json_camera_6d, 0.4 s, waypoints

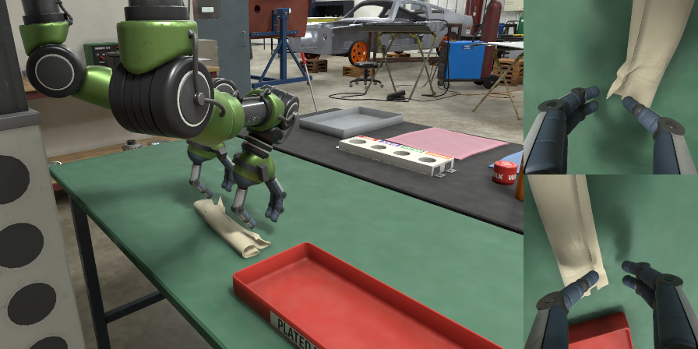R -1 91 910, 14 90 41, 84 -33 44, 32, tips 0 -26 145, 12 24 147, -12 24 147. L -111 35 1067, 20 87 44, -82 40 -41, 32, tips 0 25 145, 12 -24 147, -12 -24 146. Base. Camera 450, -2 -94 -35
{"right": {"position": [-0.001, 0.091, 0.910], "rotation": [-0.529, -0.283, 0.800, 0.837, -0.329, 0.437], "gripper": 0.032, "thumb": [0.000, -0.026, 0.145], "index": [0.012, 0.024, 0.147], "middle": [-0.012, 0.024, 0.147]}, "left": {"position": [-0.111, 0.035, 1.067], "rotation": [0.530, 0.284, -0.799, -0.824, 0.396, -0.406], "gripper": 0.032, "thumb": [0.000, 0.025, 0.145], "index": [0.012, -0.024, 0.147], "middle": [-0.012, -0.024, 0.146]}, "base": [0.000, 0.000, 0.000]}

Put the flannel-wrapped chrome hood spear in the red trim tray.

{"right": {"position": [-0.054, 0.070, 0.936], "rotation": [-0.529, -0.280, 0.801, 0.841, -0.304, 0.448], "gripper": 0.033, "thumb": [0.000, -0.026, 0.146], "index": [0.012, 0.024, 0.147], "middle": [-0.012, 0.025, 0.146]}, "left": {"position": [-0.157, -0.015, 1.125], "rotation": [0.529, 0.283, -0.800, -0.799, 0.484, -0.357], "gripper": 0.032, "thumb": [0.000, 0.025, 0.145], "index": [0.012, -0.024, 0.147], "middle": [-0.012, -0.025, 0.147]}, "base": [0.000, 0.000, 0.000]}
